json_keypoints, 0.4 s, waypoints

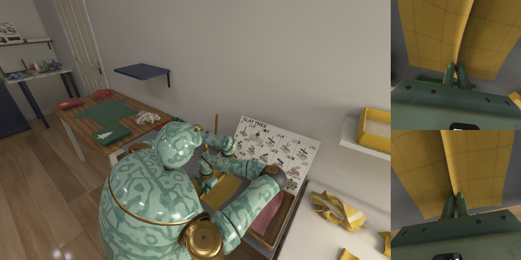R 366 30 13, 0 0 -100, 18 -98 0, 9. L 542 62 13, 0 0 -100, -18 98 0, 10. Base. Camera -31 -425 789, 50 67 -55, 80 -60 -1
{"right": {"points": [365.6, 30.1, 133.1, 363.2, 44.2, 13.1, 368.3, 16.1, 13.1]}, "left": {"points": [542.4, 62.1, 133.3, 539.7, 76.5, 13.2, 545.0, 46.9, 13.3]}, "base": [0.0, 0.0, 0.000]}

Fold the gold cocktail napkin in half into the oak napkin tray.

{"right": {"points": [366.8, 29.8, 131.1, 363.3, 43.4, 11.2, 368.2, 16.7, 11.1]}, "left": {"points": [542.7, 61.3, 129.2, 539.8, 74.4, 9.2, 544.8, 47.9, 9.2]}, "base": [-0.1, 0.4, 0.000]}
